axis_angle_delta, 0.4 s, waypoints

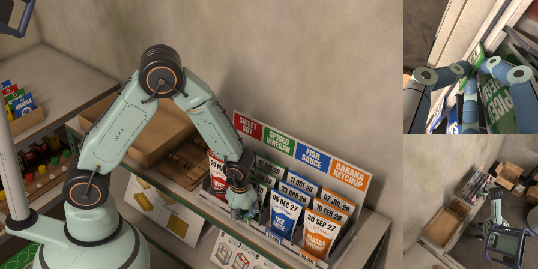R 185 -385 49, 14 -5 -99, 93 -35 15, 7, tips 0 -8 146, 12 6 147, -12 6 147. Base. Camera -719 -572 1146, 72 26 -64, 33 -94 -1

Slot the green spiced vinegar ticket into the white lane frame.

position: 0.0 0.0 -0.1; gripper: 1.5; thumb: 0.0 -0.6 0.1; index: 0.4 0.2 0.0; middle: -0.4 0.2 0.0
base: 0.0 0.0 0.0
